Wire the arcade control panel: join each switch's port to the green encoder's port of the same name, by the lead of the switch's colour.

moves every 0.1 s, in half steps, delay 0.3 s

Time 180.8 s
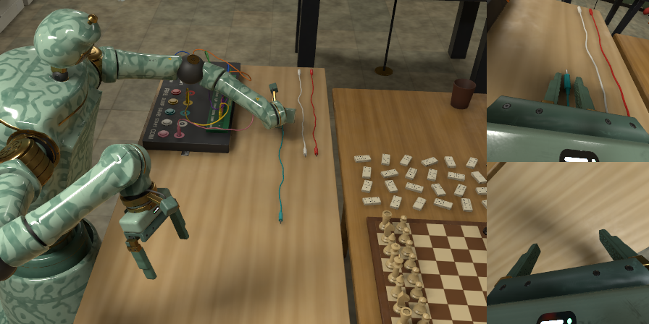C538 R470714456531594485456500410110e393693435 L537768675520550584597500477025e464715654

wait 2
L497474501
L496446499497500501500
L491420499483496503500
L485404497469492506500
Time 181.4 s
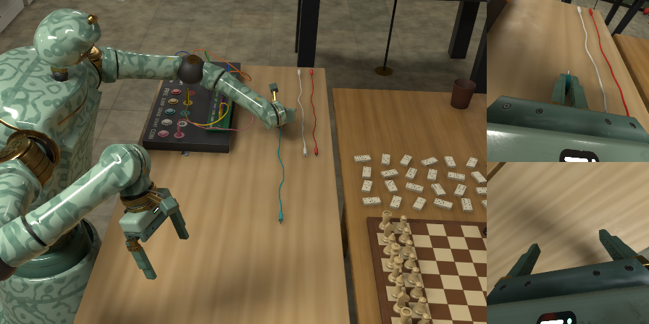C538 R470715456531594485456500410110e393693435 L538766675520550584597500477010e464714655

L479396495461488507500
L473396494456486508500e487430530
L455402491453486509500e475428541
L432414490452486506500
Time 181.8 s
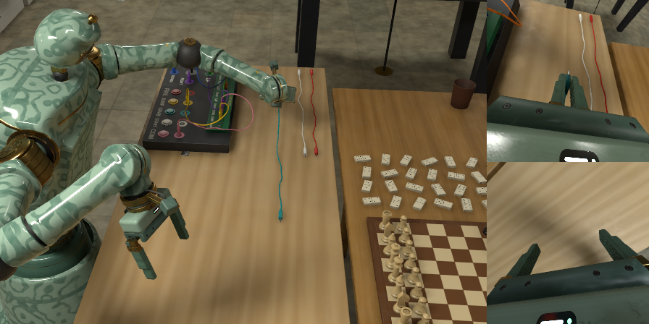C538 R470714456531594485456500410110e393693435 L535749674515563576598499481010e462705662

L407442490451486505500
L390470490451486505500
L384490489451486505500
L381500486449486504500
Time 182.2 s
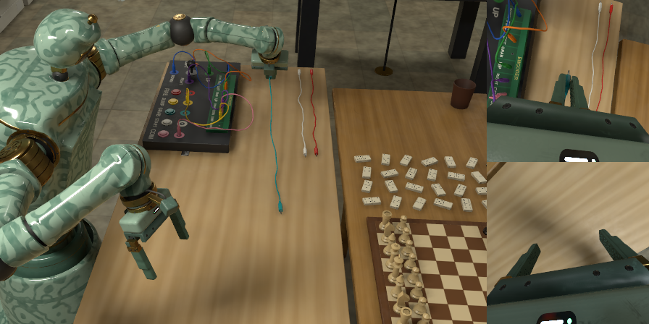C538 R470714456531594485456500410110e393693435 L521728672505588547600499492010e453688677

L380502488449486504500
L380500488450486502500
L381500486450486499500
L382502485450486499500
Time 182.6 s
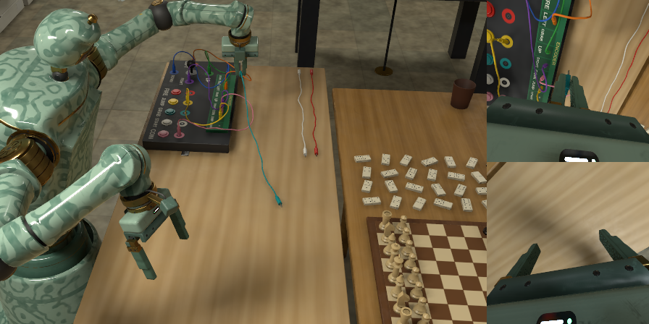C538 R470714456531594485456500410110e393693435 L499727670501599517600498501010e438687692

L385512487451488498500
L394526488452488496500
L416552489455488496500
Re500498500 L441574491460490495500e388546501
